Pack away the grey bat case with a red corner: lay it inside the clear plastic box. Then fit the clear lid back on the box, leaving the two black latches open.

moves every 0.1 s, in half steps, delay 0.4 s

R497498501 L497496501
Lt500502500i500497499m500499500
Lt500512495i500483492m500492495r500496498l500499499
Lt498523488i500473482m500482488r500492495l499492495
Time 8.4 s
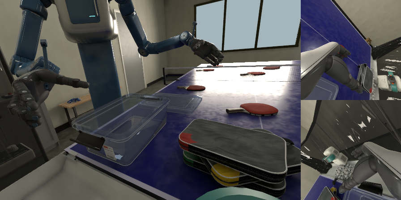C520 R434527348589528464460510409136t521485675i530648677m506649678r482650673l460647646e309508470 L584517473475527407410459512136t521515675i530352677m506351678r482350673l460353646e490501609

Lt503530480i500470475m500474481r500474481l499484489
Lt501525480m500475480r500470478l497474478
Lt501515485i500491489m500487486r500476478l496476476
Lt500509492i500496494m500492491
Lt500502497m500495495r500496494
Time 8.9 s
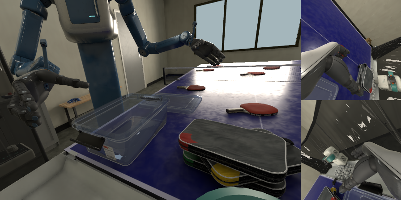C520 R434527348589528464460510409136t521485675i530648677m506649678r482650673l460647646e309508470 L584517473475527407410458512136t520533667i530331666m506338669r482344669l460349644e490501609

Lt501500497l499495494
Lt498500497i500500501m500500501r500500501l500498498
R498496503 L496498500501498498500t498496502i500504505m500503504r500504504l501500500
L493496496503498495500t499497502i500502501m500501500
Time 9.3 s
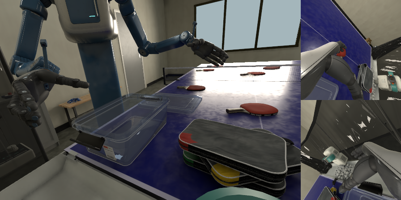C520 R434527348589528464460510409136t521485675i530648677m506649678r482650673l460647646e309508470 L584517473475527407410459512136t523553652i530317650m506319652r482315645l457325622e490501609

R496494503 L489494487509494489500t500492506i500505502m500503501
R496492503 L484492475514490483500t500498501i500501501m500501501
R495490504 L479492463520486477500t500498502i500502503m500502502e452550430
R495490504 L475492454525482471500t500502498i500499501m500500501e435562402
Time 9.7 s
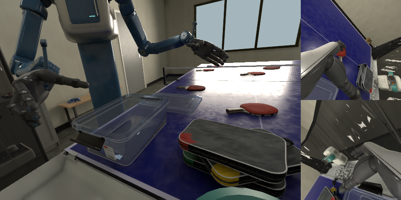C520 R434527348589528464460510409136t521485675i530648677m506649678r482650673l460647646e309508470 L584517473476528407409459511136t521551650i530318650m505317652r482316646l457323619e489501608

R495488504 L473492450527480467500e427562389
R497486505 L470492447526478466500e423554384
R498484508 L469492444526478466500e417548377
R498482508 L469492444523478467500e414538375
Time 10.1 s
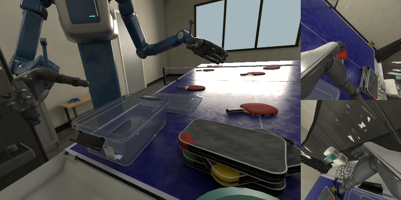C520 R434525349589528464460510409136t521485675i530648677m506649678r482650673l460647646e308507470 L582517467487541410404471500136t521547653i530320652m505319652r482318647l457323619e480510596

R496482507 L471494445522478469500e414526379
R496480507 L471498445519478469500e425514397
R495478509 L470498442516478470500e439508411
R497478510 L470500442516478470500e451504423
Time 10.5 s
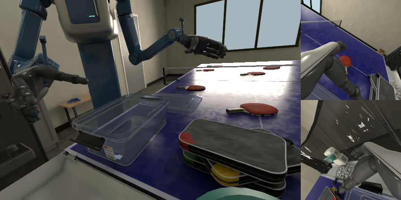C520 R434523349589528464460510409136t521485675i530648677m506649678r482650673l460647646e307507470 L578517457513558419402496482136t521548652i530319652m505318653r482318647l457323619e463519573

R497478510 L469498437515478474500e468500430
R499472511 L464498421510480478500e500500438
R496470511 L461498405502484488500e539502446
R497468514 L461498396492492502500e570504452
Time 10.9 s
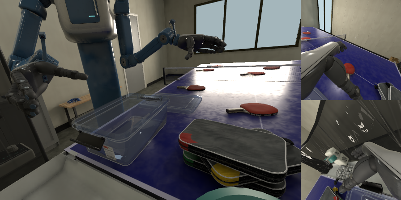C520 R433520350589529464459510409136t521485675i530648677m506649678r482650673l460647646e305506469 L575517447538563432408520467136t521548652i530319652m505318653r482318647l457323619e450521555

R497466514 L462498395487496516500e590500449
R498466515 L465498394485498524500e597494440
R498466512 L463496393489498528500e597486424
R498468512 L462496392497496530500e596476405
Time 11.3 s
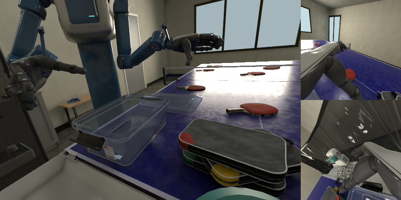C520 R433514352589528464459510409136t521485675i530648677m506649678r482650673l460647646e303505469 L568516430555560442417534457136t521548652i530319652m505318653r482318647l457323619e454522544

R496472511 L463496390507492533500e593466382
R497474510 L463494390513490535500e585452362
R496478507 L466492392517488535500e554440345
R498478508 L467490395520486534500e512430333
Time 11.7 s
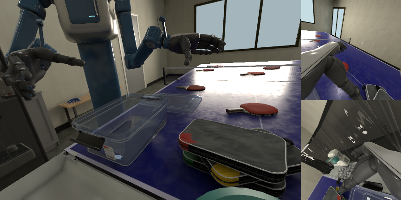C520 R432509354589528463459510409136t521484675i530648677m506649678r482650673l460647646e301504468 L562516411549561438415519451136t521548652i530319652m505318653r482318647l457323619e467521535

R497482510 L464490396521484532500e487420330
R497484510 L465490403522482526500
R498486508 L467492411522480522500
R499488506 L469492419520482518500
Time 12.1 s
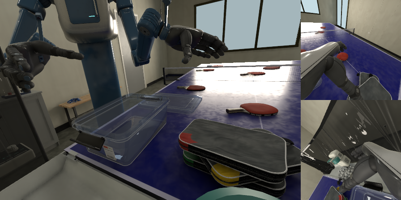C520 R432504356589529463459510409136t521484675i530648677m506649678r482650673l460647646e299503467 L554516389540574445417503444136t521548652i530319652m505318653r482318647l457323619e482512510

R500492504 L473492428517484514500
R500492504 L478494437514484512500
L481494448510486510500
R500494504 L485494464508492507500e513412436
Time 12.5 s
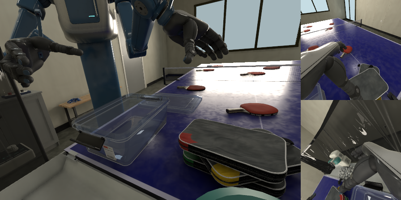C520 R432501357589528464459510409136t521484675i530648677m506649678r482650673l460647646e298503467 L547516367531588465427498431136t521548652i530319652m505318653r482318647l457323619e478490472

L493494484504496505500e515446465
R500494504 L500496500e510474485
R500496504
hold
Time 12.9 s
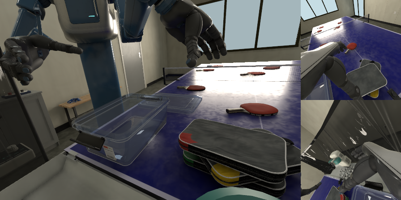C520 R432500357589528464460510409136t521484675i530648677m506649678r482650673l460647646e298503467 L542516355527593477436500423136t521548652i530319652m505318653r482318647l457323619e478471455

hold
hold
hold
R500496504 L502496505
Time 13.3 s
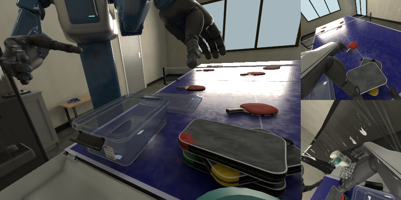C520 R432499358589528464460510409136t521484675i530648677m506649678r482650673l460647646e298502467 L541516354526594478437500423136t521548652i530319652m505318653r482318647l457323619e479469454

hold
hold
hold
L498496503
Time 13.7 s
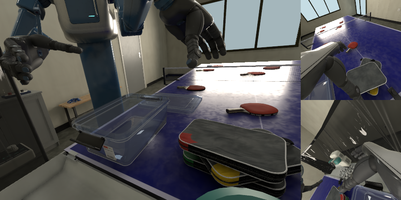C520 R431499358589528464460510409136t521484675i530648677m506649678r482650673l460647646e298502467 L541516354526594478436500423136t521548652i530319652m505318653r482318647l457323619e479469454

R499502502 L498500503
R501512503e503510490 L498510503e500500491
R501524503e503524490 L500524504e503514490
R501538503e505538491 L501538503e503526490
R500546500e506544497 L501546503e502530492
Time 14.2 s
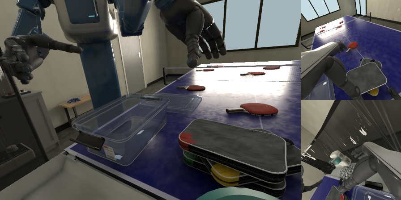C520 R431499358589528464460510409136t521484675i530648677m506649678r482650673l460647646e298503467 L541516354526594478436500423136t521548652i530319652m505318653r482318647l457323619e479470454

R499554502e506548501 L501552503e500532491
R499550502e507548499 L500550504e500532491
R500544504e505544496 L500542504e502532492
R501540503e506542494 L498540503e502530492
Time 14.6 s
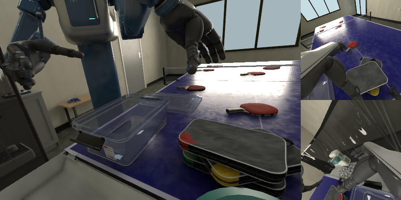C520 R432506358589528464460510409136t521484675i530648677m506649678r482650673l460647646e298509466 L541522354526594478436500423136t521548652i530319652m505318653r482318647l457323619e479476454

R501538503e504542493 L498538503e503528490
R499540502e506542494 L501540503e501530489
R499540502e504544493 L501540503e500530491
R499542502e505544496 L501542503e502532492
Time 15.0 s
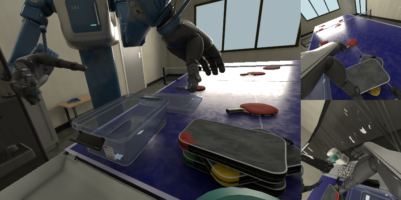C520 R432516358589528464460510409136t521484675i530648677m506649678r482650673l460647646e298519467 L541532354526594478436500423136t521548652i530319652m505318653r482318647l457323619e479486454

R501540503e506544494 L498540503e502532492
R501540503e504542493 L500540504e502532492
R501542503e504542493 L500540504e502532492
R499542502e505542496 L501542503e502530492
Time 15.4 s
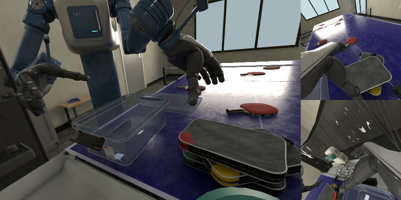C520 R431525358589528464460510409136t521484675i530648677m506649678r482650673l460647646e298528467 L541541354526594478436500423136t521548652i530319652m505318653r482318647l457323619e479495454

R499540502e505542496 L501540503e500530491
R501540503e505542496 L499540502e500530491
R501540503e504542493 L498536503e502532492
R501532503e501540489 L498530503e502532492
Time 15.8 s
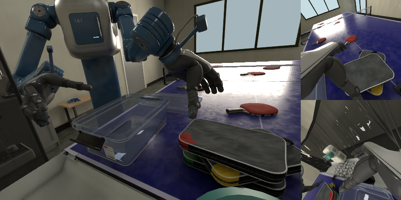C520 R432534358589528464460510409136t521484675i530648677m506649678r482650673l460647646e298537467 L541550354526594478436500423136t521548652i530319652m505318653r482318647l457323619e479504454

R499518502e501528489 L501518503e502520492
L501506503
hold
hold
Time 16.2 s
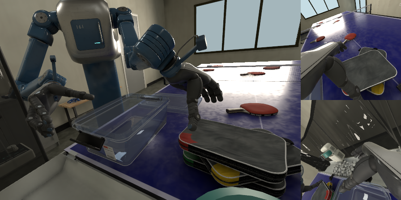C520 R432543358589528464460510409136t521484675i530648677m506649678r482650673l460647646e298546466 L541559354526594478436500423136t521548652i530319652m505318653r482318647l457323619e479513454

hold
hold
L502506501
L505516498
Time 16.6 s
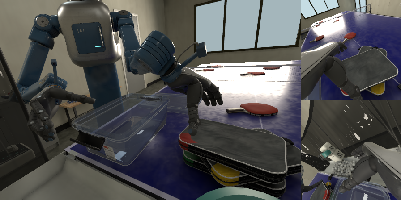C520 R432544358589528464460510409136t521484675i530648677m506649678r482650673l460647646e298547466 L541560354526594478436500423136t521548652i530319652m505318653r482318647l457323619e479514454

L511532492
L516542488
L515548490
L510544494
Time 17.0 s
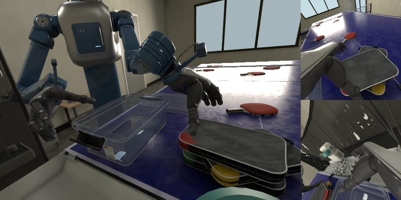C520 R432544358589528464460510409136t521484675i530648677m506649678r482650673l460647646e298547466 L542562354526594478436500423136t521548652i530319652m505318653r482318647l457323619e479514454

L504534500
L501520503t500498501i500503502m500502502r500501502l501502503
L500510504t500495505i500506506m500506506r500505505l502505506
L499506506t500492509i500509509m500509508r500508508l502508509
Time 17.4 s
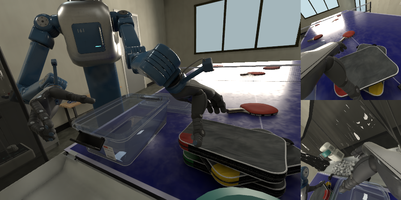C520 R432544358589528464460510409136t521484675i530648677m506649678r482650673l460647646e298547466 L545571351526594479436500423136t521548652i530319652m505318653r482318647l457323619e481508450

L500504504t500489510i500510510m500510510r500510509l502509510
L500504504t500489507i500511509m500510509r500510509l502510509
L500502504t500491506i500511509m500511509r500511509l501510509
L499504506t500497504i500503501m500501500r500507506l500499499
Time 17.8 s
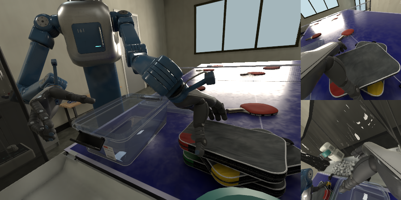C520 R432544358589528464460510409136t521484675i530648677m506649678r482650673l460647646e298547466 L545575351526594478436500423136t521545655i530323656m505323657r482321651l458327624e481507450

Lt500497502i500505501m500501498r500501500l500498498
L499508502t499489503i500509502m500503498r500503501l501500500
Lt498482506i499514505m500506501r500504502l500499500
R501498503 L496502503m500506502r500503501
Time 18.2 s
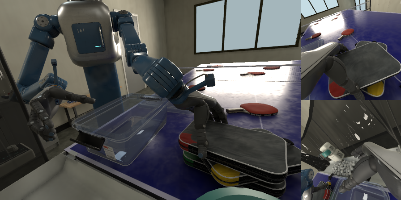C520 R432544358589528464460510409136t521484675i530648677m506649678r482650673l460647646e298547466 L545576351527594478436500423136t522536663i530332665m506332667r482332661l459336633e481507450

Lt498482508i500517508m500510505r501504502l501502502
Lt498481507l501503503
Lt498480507r500504501
Lr500504501l500503502
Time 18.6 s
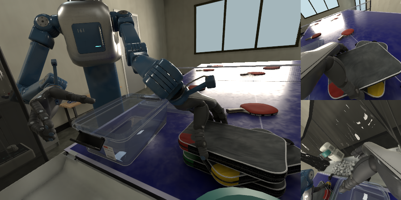C520 R432544358589528464460510409136t521484675i530648677m506649678r482650673l460647646e298547466 L545577351527594479437501423136t523532665i530334665m506333665r482333662l460334632e481506449

hold
R499492502 L498498503
R499482502e503484495 L496488503r500503501l500499500e502476497
R499470502e503470495 L498474503e503460495
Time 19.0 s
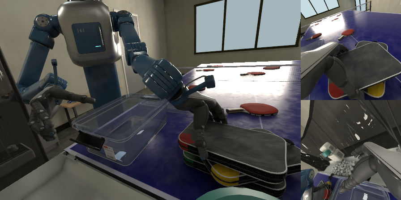C520 R432544358589528464460510409136t521484675i530648677m506649678r482650673l460647646e298547466 L545577351527594479437501423136t522531666i530334666m506334667r482334662l460336633e481506449

R501458503e505458496 L498458503e504446493
R500452504e504456493 L499448506l500502502e503446495
R500444504e505454491 L499440506e501446494
R499448502e504454493 L499446506m501507502l500503503e502442492
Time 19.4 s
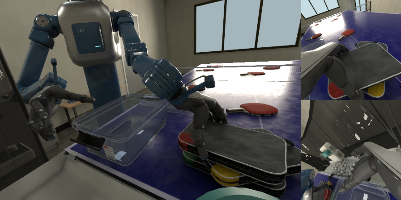C520 R431543358589528464460510409136t521484675i530648677m506649678r482650673l460647646e298547466 L545576351527594479436501423136t522531666i530335667m506335667r482334662l460336633e481506449

R499454502e506454494 L500452504i499514505l500504504e503436490
R500458500e505456496 L500454504e504434489
R499456502e505456496 L500452504t500480508l500505504e503436490
R501452503e505454496 L499450506e503438490
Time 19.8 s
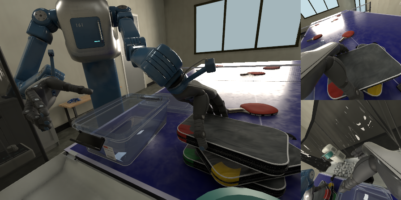C520 R432532358589528464460510409136t521484675i530648677m506649678r482650673l460647646e298536465 L545565351526594478436500423136t521532665i530336667m506335668r482334662l460336633e481497450

R500450504e503454495 L499450506t498479508l501504504e501436489
R501454503e505454496 L500452504e502434488
R499456502e505456496 L498454503e502434488
R499458502e505456496 L500454504t497478508l501502502e504436489
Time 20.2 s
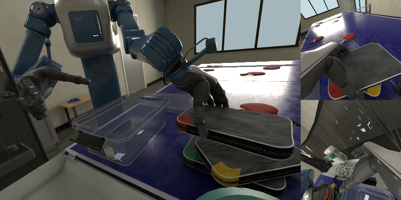C520 R432524358589528464460510409136t521484675i530648677m506649678r482650673l460647646e298527466 L545557351526594478436500423136t523533666i530336667m506336668r482335662l459339636e481488450

R499454502e503456495 L499452506e503436490
R501454503e505454496 L499452506e503436490
R501454503e505454496 L499452506e502434488
R500456504e505454496 L499452506e502432488
